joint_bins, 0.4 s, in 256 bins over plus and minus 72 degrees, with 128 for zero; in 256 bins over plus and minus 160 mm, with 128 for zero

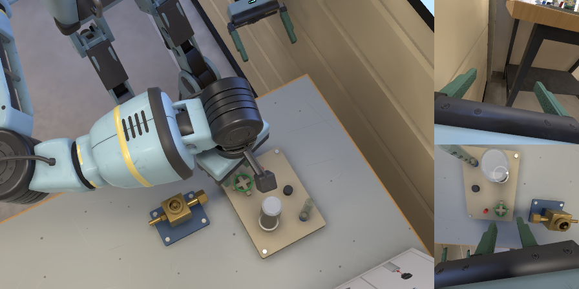R joints 101 26 -76 97 -101 100 60, 506 -98 955, 3 0 -100, 14 -99 1, 38. L joints -32 4 -3 120 -50 12 -136, 256 198 738, 92 -25 -29, -27 -96 -4, 110. Torso joints 436. Camera 742 -283 1789, -32 21 -92, 61 79 -3

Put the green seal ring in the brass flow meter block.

122 123 124 120 123 122 126 88 128 128 128 128 128 128 128 255 128
